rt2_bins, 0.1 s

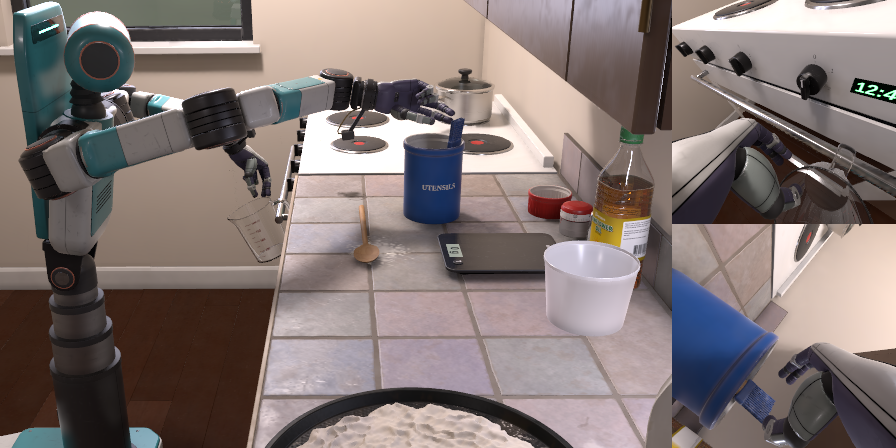R 808 -58 1119, 75 -64 -16, 64 77 -5, 53, tips 15 14 122, 23 82 123, 7 81 123, -9 31 78, -18 32 70. L 386 435 789, 15 -40 -90, -50 -82 28, 34, tips 15 -23 122, 23 -72 123, 6 -72 123, -9 -32 78, -18 -32 70. Camera 619 -1641 1519, -1 93 -37, 100 1 -1

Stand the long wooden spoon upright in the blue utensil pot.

0 121 134 134 128 128 128 109 128 128 128 128 128 128 128 128 128 128 128 128 128 128 128 121 128 145 128 128 128 161 128 128 128 128 128 128 128 128 128 128 128 128 128 128 128
